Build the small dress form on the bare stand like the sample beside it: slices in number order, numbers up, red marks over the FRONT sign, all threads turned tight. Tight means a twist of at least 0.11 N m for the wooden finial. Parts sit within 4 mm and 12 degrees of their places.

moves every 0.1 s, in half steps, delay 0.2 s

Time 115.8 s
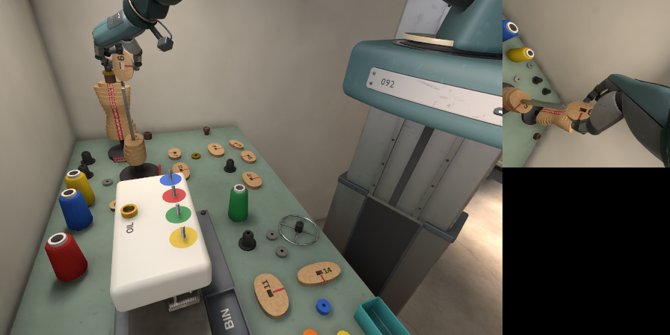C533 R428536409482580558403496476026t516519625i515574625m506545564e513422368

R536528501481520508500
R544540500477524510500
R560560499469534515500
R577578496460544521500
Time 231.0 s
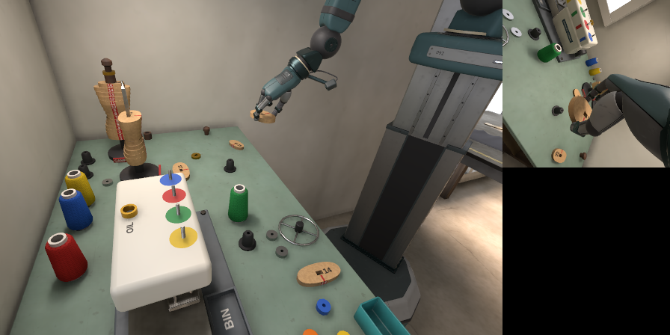C533 R519563421477592531420500440032t515514624i515579625m507544565e579433430

R582408429498480498500
R584414431498480498500
R575430442500482500500
R560450457500484500500
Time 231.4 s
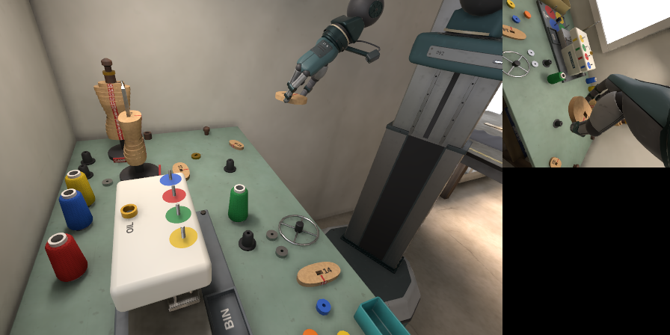C533 R536544406473592527429500430033t515514624i515579625m507544565e597414425

R532472475
R511490487
hold
hold
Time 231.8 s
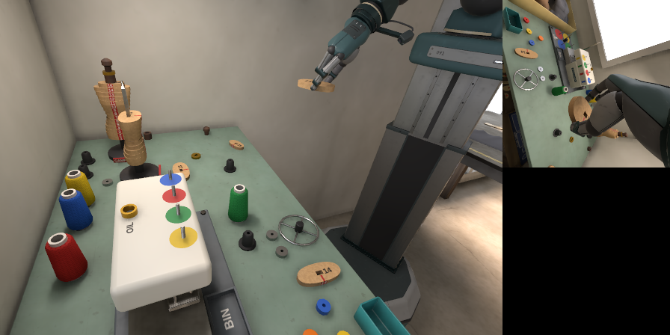C533 R546535399470592525435500424033t515514624i515579625m507544565e612406425

hold
hold
R500500500500500500500
R500500498
hold
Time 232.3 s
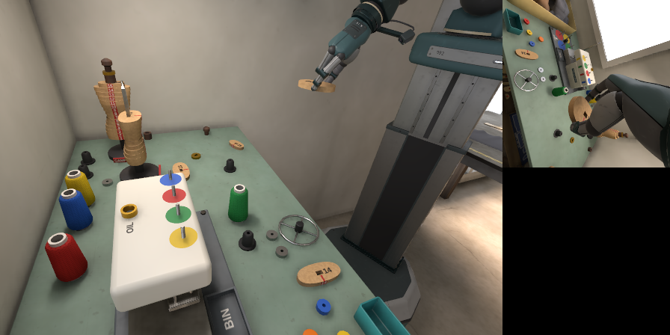C533 R546535399471592525435500424033t515514624i515579625m507544565e612406425

hold
hold
B502500499
B507500495
R498500500 B516500490
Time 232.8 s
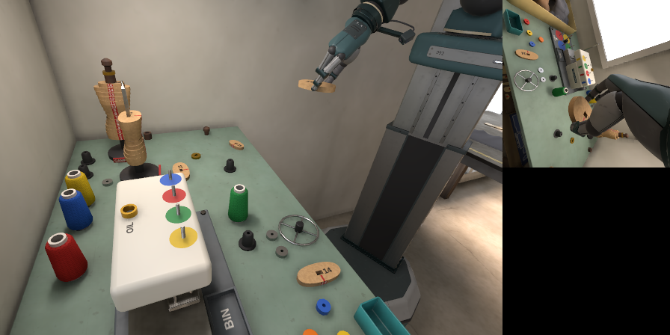C533 R546535398471592524435500424033t515514624i515579625m507544565e612406425

B525500484
B533499479
B541499474
B548499471
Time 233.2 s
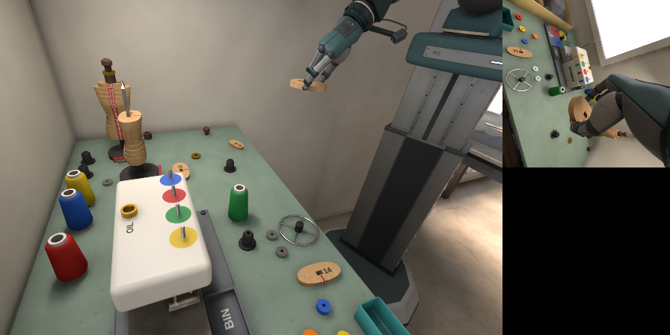C533 R539535397472592525433500426033t515514624i515579625m507544565e607406422

R498500500t501507500 B554499467
B559498462
B564498459
B568497457
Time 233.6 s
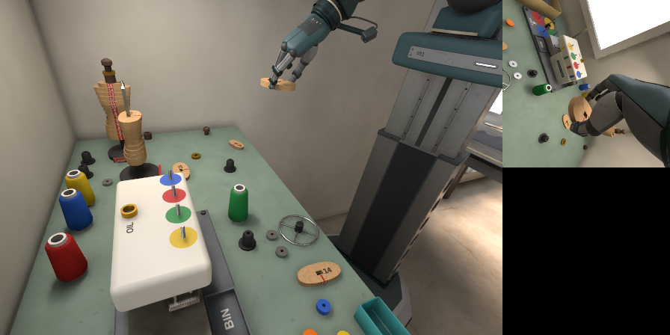C533 R519535394474592528426500432033t515514625i515579625m507544565e591406413

B571497456
B573497455
B573497456
R500500502 B573497454
